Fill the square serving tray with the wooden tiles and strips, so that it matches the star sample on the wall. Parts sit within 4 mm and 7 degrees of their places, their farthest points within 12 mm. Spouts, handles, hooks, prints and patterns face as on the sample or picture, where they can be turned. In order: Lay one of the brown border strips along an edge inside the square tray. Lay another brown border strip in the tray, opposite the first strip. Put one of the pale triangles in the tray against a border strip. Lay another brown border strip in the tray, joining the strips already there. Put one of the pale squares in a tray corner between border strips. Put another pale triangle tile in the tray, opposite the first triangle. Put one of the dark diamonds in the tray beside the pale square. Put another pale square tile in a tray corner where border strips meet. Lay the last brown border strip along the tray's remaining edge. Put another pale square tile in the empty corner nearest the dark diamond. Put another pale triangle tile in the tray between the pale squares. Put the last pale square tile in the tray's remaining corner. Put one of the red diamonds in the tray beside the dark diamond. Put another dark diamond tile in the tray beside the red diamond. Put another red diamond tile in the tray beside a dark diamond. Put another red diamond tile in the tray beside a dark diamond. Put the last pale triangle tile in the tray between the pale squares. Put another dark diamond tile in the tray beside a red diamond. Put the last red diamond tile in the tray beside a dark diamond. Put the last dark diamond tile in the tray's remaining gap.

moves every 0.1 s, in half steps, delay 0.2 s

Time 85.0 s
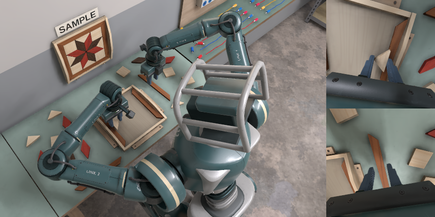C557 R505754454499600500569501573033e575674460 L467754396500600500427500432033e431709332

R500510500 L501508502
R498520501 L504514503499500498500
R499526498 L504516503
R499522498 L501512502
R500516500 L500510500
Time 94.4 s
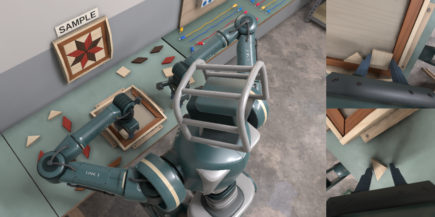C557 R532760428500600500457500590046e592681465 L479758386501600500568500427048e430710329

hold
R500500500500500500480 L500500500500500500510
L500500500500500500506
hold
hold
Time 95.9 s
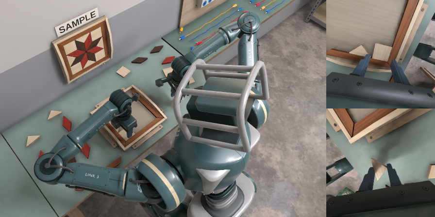C557 R528750428500600500443500582033e592677464 L473750383501600501572500430046e430705323

R449486488500432500500e448498495 L425502448500478500500
R447494489500430500500e445500494 L423502449498478501500
R447498489500430500500 L424500451498478501500
R448502490500430500500 L424500451500478500500
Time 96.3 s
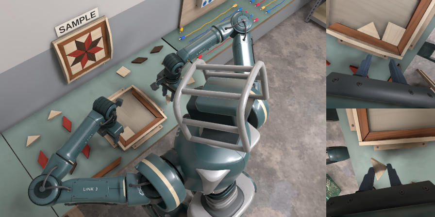C557 R518747425500600500412500547033e581677463 L459750373501600501581500442046e430707304

R449502488500428500500 L422500447500476500500
R449500488501428502500 L422500447499478503500
R447500489501430502500e453512490 L427500452499480503500
R447500489500430500500e452512488 L436500458500482500500
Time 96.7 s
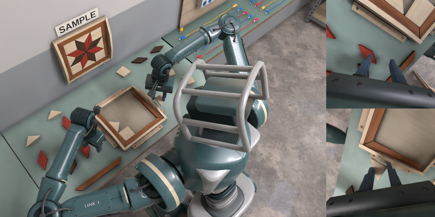C557 R508747423500600501400500498033e570680462 L443750362501600501590500456046e434709288

R452504488500432500500e453514488 L446504464500484500500
R457510490500438500500 L457512472500486500500
R464518491500450500500 L470520481498490501500
R470524495500462500500 L483522488
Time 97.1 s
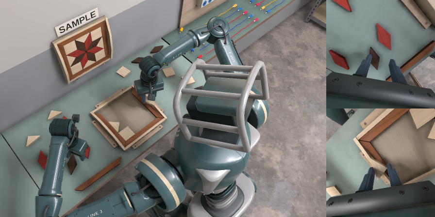C557 R498748421500600501412500452033e561683459 L431751354501600501594500467046e438709280

R480526496498472501500 L491518496500498500500
R487524497498482501500 L496508497
R493516499501492502500
R497508499
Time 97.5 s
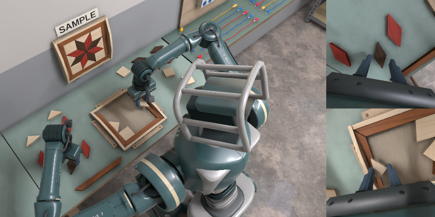C557 R493752420500600500424500434033e556688459 L428755353501600501595500469046e439710279

hold
hold
R500506500 L500512500
R500514500499500498500 L500522500
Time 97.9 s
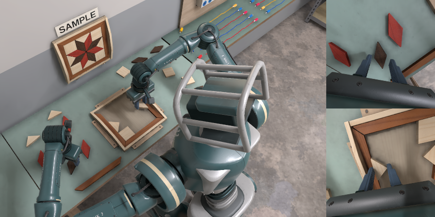C557 R492754420499600501426500433033e556688459 L428755353501600501595500469046e439710279

R500516500 L500526500
R500512500 L500520500
R500510500 L500514500
R500510500 L500510500
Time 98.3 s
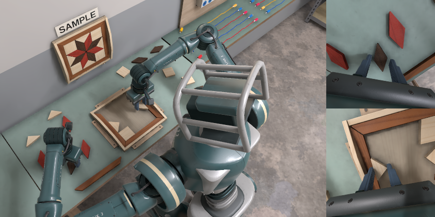C557 R492757420500600500426500433033e555690459 L428759352501600501595500469046e439710278

R501508502 L500506500500502500500
R504504503
R504502503
hold
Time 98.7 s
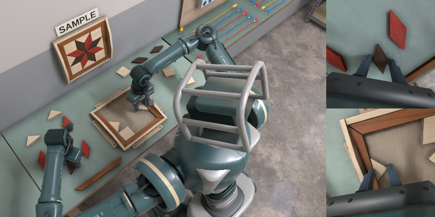C557 R493758420500600500426500433033e555690459 L428760352501600501595500468046e439711278

hold
hold
R500500500500500500510 L500500500500500500480
R500500500500500500506
hold
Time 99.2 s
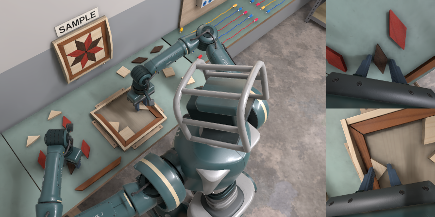C557 R493758420500600500426500433033e555690459 L428760352501600501595500468046e439711278

hold
hold
L500500500500500500492
R500492500 L500492500
R500478500 L500478500
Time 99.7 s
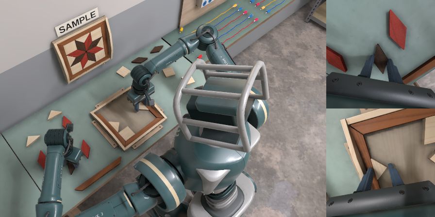C557 R493758420500600500426500433039e555690459 L428760352501600501595500468034e439711278

R496464506501500502500 L505464506
R493458517501498502500 L514458515500504500500
R486466534502496504522 L530462529498510501500
R477484552504494504500e510492502 L547472544500514500500e478488545
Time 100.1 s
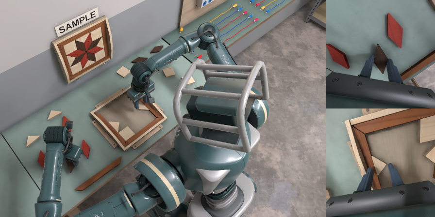C557 R492751422499600501426500432039e557688459 L430753354501600501594500467034e438710280

R469496567505492506500 L562484561500520500500e474486560
R463500581506490508500 L574492572500524500500
R460502590506490508500 L582498579500526500500
R457502593506490508500 L587500584500526500500
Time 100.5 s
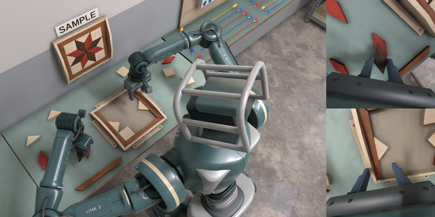C557 R486749435495600504430499429061e558688460 L442750365500600500589500455034e433708292

R456500591509490509500 L584500583502526499500
R456500591509490509500 L584500583501526497500
R461500587508490507500 L582500578501524497500e500492612
R465500578506492508500 L573500569500522500500e507486597
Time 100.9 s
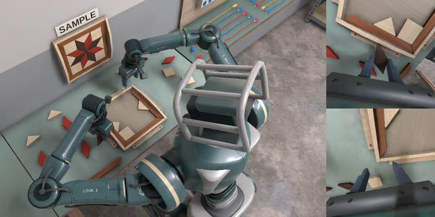C557 R477750456488599509436500423061e558691461 L462750385501600500578499437034e429707315

R470504564505494506500 L560504557502518499500
R476514550504494504500 L546512546502514499500
R482518536504496504500 L532518533502510499500
R490522521504498503500 L521520519500506500500
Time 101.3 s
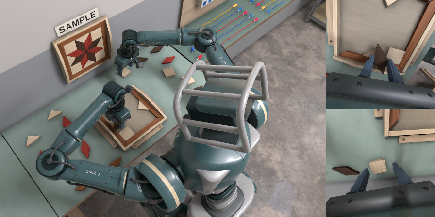C557 R471751469484598512440500420061e555695460 L473751396501600500570500428034e431706333

R494516510 L512516510500504500500
R497508504
L500502500
hold
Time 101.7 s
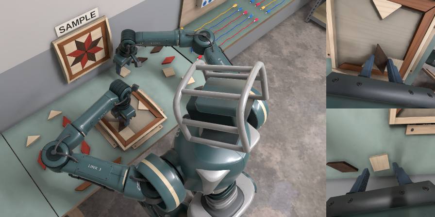C557 R470754471483598513441500420061e554697460 L475754398501600500568500427034e432707338

hold
R500510500 L500508500
R501520497 L499514498
R501524497e503500501 L499516498
R500520500e503502501 L500512500
